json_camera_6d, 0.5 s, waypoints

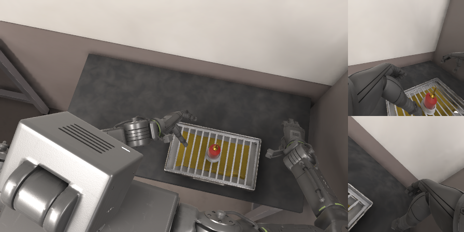R 369 69 1142, 3 22 97, 22 -95 21, 66, tips 13 0 104, 18 79 105, 3 79 105, -11 79 103, -23 80 90. L 47 47 1066, 63 48 61, -30 88 -37, 77, tips 13 6 105, 18 -84 106, 3 -84 106, -11 -85 102, -23 -84 88. Base. Camera 1199, 1 -38 -92
{"right": {"position": [0.369, 0.069, 1.142], "rotation": [-0.975, -0.210, 0.073, 0.221, -0.953, 0.210], "gripper": 0.066, "thumb": [0.013, 0.000, 0.104], "index": [0.018, 0.079, 0.105], "middle": [0.003, 0.079, 0.105], "ring": [-0.011, 0.079, 0.103], "little": [-0.023, 0.080, 0.090]}, "left": {"position": [0.047, 0.047, 1.066], "rotation": [0.716, -0.045, -0.697, -0.304, 0.878, -0.369], "gripper": 0.077, "thumb": [0.013, 0.006, 0.105], "index": [0.018, -0.084, 0.106], "middle": [0.003, -0.084, 0.106], "ring": [-0.011, -0.085, 0.102], "little": [-0.023, -0.084, 0.088]}, "base": [0.000, 0.000, 0.000]}

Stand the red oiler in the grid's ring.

{"done": true}
